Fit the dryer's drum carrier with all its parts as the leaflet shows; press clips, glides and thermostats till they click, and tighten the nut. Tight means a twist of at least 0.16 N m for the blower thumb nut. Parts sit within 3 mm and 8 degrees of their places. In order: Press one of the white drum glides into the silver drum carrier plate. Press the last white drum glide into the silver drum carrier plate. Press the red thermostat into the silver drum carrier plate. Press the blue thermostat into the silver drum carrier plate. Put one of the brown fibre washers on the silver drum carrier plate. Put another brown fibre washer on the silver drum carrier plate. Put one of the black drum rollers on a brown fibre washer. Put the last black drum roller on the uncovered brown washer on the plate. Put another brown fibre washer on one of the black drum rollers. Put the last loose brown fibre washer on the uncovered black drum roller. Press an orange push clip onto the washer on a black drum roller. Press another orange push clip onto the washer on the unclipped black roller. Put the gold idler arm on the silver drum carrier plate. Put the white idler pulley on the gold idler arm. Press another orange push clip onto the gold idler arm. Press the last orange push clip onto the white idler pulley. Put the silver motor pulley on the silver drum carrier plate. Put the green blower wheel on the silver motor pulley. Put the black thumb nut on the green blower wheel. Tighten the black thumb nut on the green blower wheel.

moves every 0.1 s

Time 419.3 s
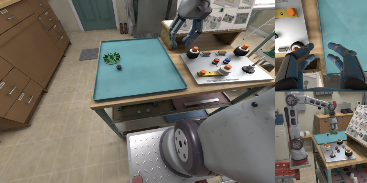C555 R543549350501600507400501495036t518474647i518526647m482526647r482474647e543463255

R445507508
R445507509501500501500
R445506508
R445506508501500501500
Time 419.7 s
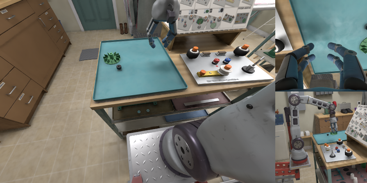C555 R520552354501600508400501496036t518474647i518526647m482526647r482474647e541464260

R445507508502501501500
R444507509
R444507508
R445507509501500501500
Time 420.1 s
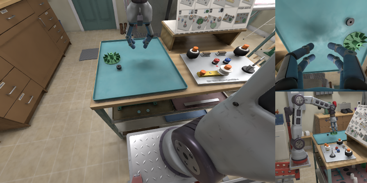C555 R497555357500600510400501497036t518474647i518526647m482526647r482474647e536465269

R445506508
R445507508501500501500
R447507508501501500500
R452506507502501500500
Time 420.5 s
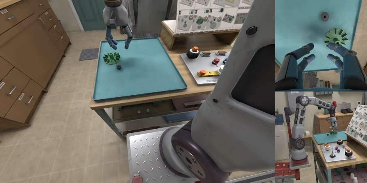C555 R475557360501599511400501498036t518474647i518526647m482526647r482474647e526468279

R462504505
R473503504
R485502502
hold
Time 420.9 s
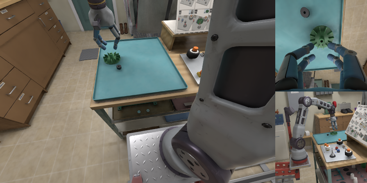C555 R463559362501599512400501498036t518474647i518526647m482526647r482474647e519470283

R500500500500500501500
hold
hold
R501504501500503500500t500501500i500499500m500499500r500501500
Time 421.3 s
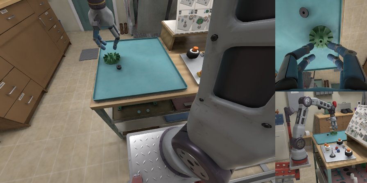C555 R463559362500599512400500498036t518474647i518526647m482526647r482474647e519470283

R501509501500506500500t500508498i500489497m500490497r500511497
R501515502500508500500t500502500i500498500m500499500r500502500
R501517501500509500500t500504499i500494499m500494499r500506499
R501517501500507500500t500498501i500503501m500503501r500497501
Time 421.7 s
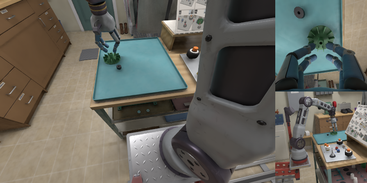C555 R464564362501599512400500508027t518478646i518521646m482521646r482479646e518471285

R500513500
R500508500
hold
hold
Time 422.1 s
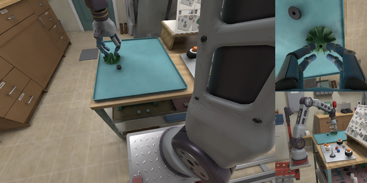C555 R464567362501599512401500511030t518477647i518523646m482523646r482478646e517472286

hold
Rt500504500i500497500m500497500r500503500
R500501500t500507500i500494500m500494500r500506500
Rt500505500i500490500m500491500r500509500
Rt500505500i500496500m500496500r500504500
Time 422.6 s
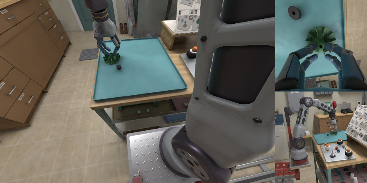C555 R464568362501599512401500511018t518483647i518516647m482517646r482484646e517472286

Rt500505500i500495500m500496500r500504500
R501500501t500502499i500497499r500502499
Rt500506497i500488496m500491497r500510497
R500500500t500511495i500481492m500484493r500516493
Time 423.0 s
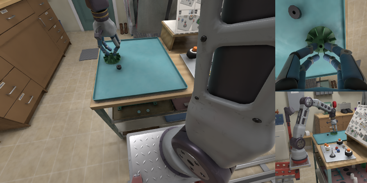C555 R464568363501599512401500511015t518484646i518515646m482511645r482490645e518472286

Rt500513494i500480491m500484492r500516492
Rt500515494i500480491m500488495r500512495
hold
Rr500510496
R500496500
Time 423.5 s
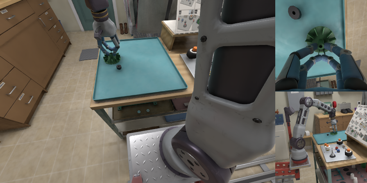C555 R464568362501599512401500511013t518485646i518514646m482506643r482495643e517472286

R500488500
R507485499
R521489495500499500500
R536493492
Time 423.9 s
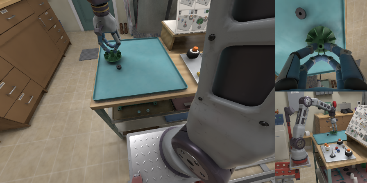C555 R467563362501599512401500510013t518485646i518514646m482506643r482495643e520470283

R547493489500499500500
R553492487500498500500
R556492486
R556492487500498500500
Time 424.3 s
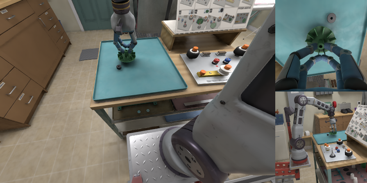C555 R488560357500599513400499508013t518485646i518514646m482506643r482495643e532466272

R556492487499498499500
R556492487499498499500
R556493487
R556492487500498499500
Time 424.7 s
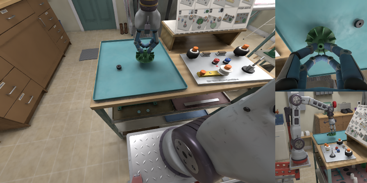C555 R510557352500599512400499505013t518485646i518514646m482506643r482495643e540464260

R556492487500498499500
R556492487500498499500
R556492488
R556492490500498499500
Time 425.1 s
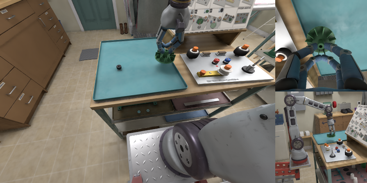C555 R533554346500599513400499503013t518485646i518514646m482506643r482495643e543463249

R557492493
R557493496500498500500
R558492499500498500500
R558492502499498499500
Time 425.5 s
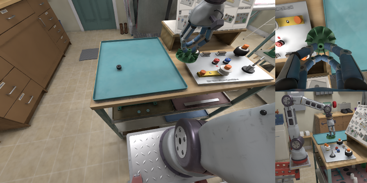C555 R556551344499599513400499500013t518485646i518514646m482506643r482495643e542464247

R558492503
R558493505500498499500
R558493505500498499500
R558493505500498499500
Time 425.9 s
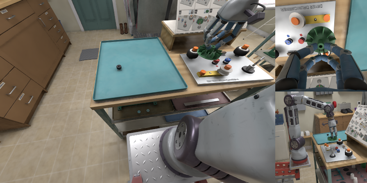C555 R580548345499599513400499497013t518485646i518514646m482506643r482495643e543463254

R558492505
R558492505500498499500
R558493505500498499500
R557493504500498499500
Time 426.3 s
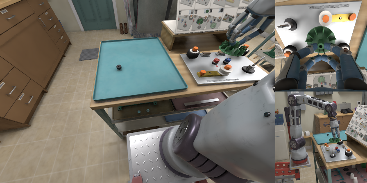C555 R603545347499599513400499494013t518485646i518514646m482506643r482495643e551464264

R555493504
R547494504500499499500
R535496503500499499500
R521497501
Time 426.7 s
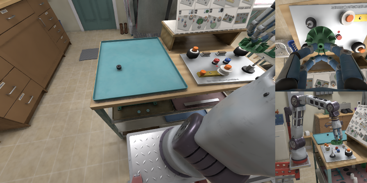C555 R622543348499599513400500493013t518485646i518514646m482506643r482495643e560466272

R510499501
R502500500500500500500
hold
hold
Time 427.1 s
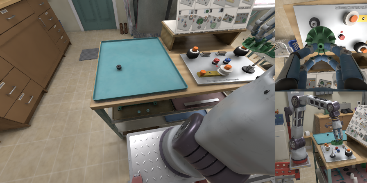C555 R625542348499599513400500492013t518485646i518514646m482506643r482495643e562467273

R505501494
R509503487
R512504482
R512505482
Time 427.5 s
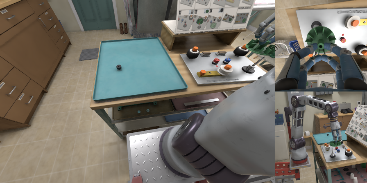C555 R628543344499599513400500492013t518485646i518514646m482506643r482495643e562467271

R512505482500500499500
R511505483
R507506488
R503509495
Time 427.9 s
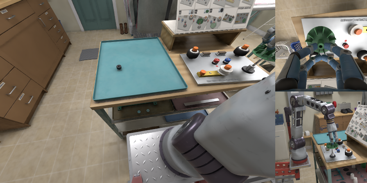C555 R632546338500599513400501492013t518485646i518514646m482506643r482495643e562466269

R501513499
R500518500
R500521500
R500522500
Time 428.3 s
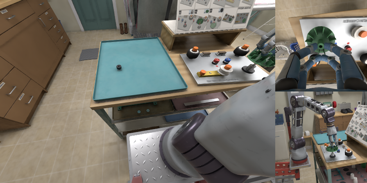C555 R632552338500599513400501492013t518485646i518514646m482506643r482495643e563467270

R500519500
R500514500
R500507500
hold
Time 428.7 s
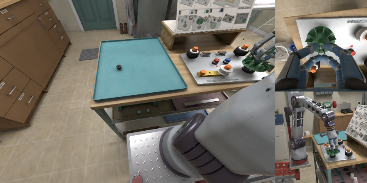C555 R632558338500599513400501492013t518485646i518514646m482506643r482495643e564467271

hold
Rt500511496i500485494m500492496r500508496
R500499500t500504499i500495498m500497499r500503499
Rt500499500i500501500m500501500r500499500
hold
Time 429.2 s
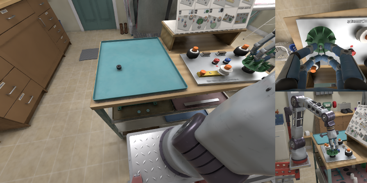C555 R632558338500599513400501492015t518484647i518515646m482507644r482494644e564467271

Rm500501500r500499500
R500499500t500499500i500501500m500501500r500499500
R500493500t500497500i500502500m500503500r500497500
R499485500t500493499i500507499m500510501r500490501
